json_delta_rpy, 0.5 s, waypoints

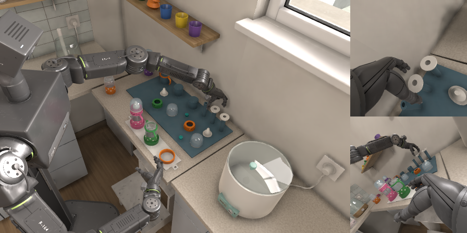R 416 53 90, -64 76 -14, 76 65 0, 76, tips 13 -5 104, 18 84 106, 3 84 106, -10 84 102, -23 82 89. L 716 389 131, 0 0 -100, -94 -35 0, 70, tips 12 2 105, 20 -81 105, 5 -81 105, -8 -34 55, -18 -33 50. Base. Camera 516 -572 1028, 0 70 -72, 100 5 5

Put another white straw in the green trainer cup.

{"right": {"position": {"x": -0.2, "y": 0.0, "z": 0.0}, "thumb": {"thumb_x": -0.2, "thumb_y": -0.7, "thumb_z": 0.2}, "index": {"index_x": 0.0, "index_y": 0.3, "index_z": -0.1}, "middle": {"middle_x": 0.0, "middle_y": -0.2, "middle_z": 0.0}, "ring": {"ring_x": 0.0, "ring_y": 0.2, "ring_z": 0.0}, "little": {"little_x": -0.4, "little_y": 1.2, "little_z": -0.1}}, "left": {"position": {"x": 0.1, "y": -0.4, "z": -16.3}, "grip": 0.76, "thumb": {"thumb_x": 0.0, "thumb_y": -4.2, "thumb_z": 0.0}, "index": {"index_x": -1.0, "index_y": 6.0, "index_z": 0.0}, "middle": {"middle_x": 0.0, "middle_y": 5.0, "middle_z": 0.0}, "ring": {"ring_x": 0.0, "ring_y": -0.1, "ring_z": 0.2}, "little": {"little_x": 0.3, "little_y": -0.1, "little_z": -0.7}}}
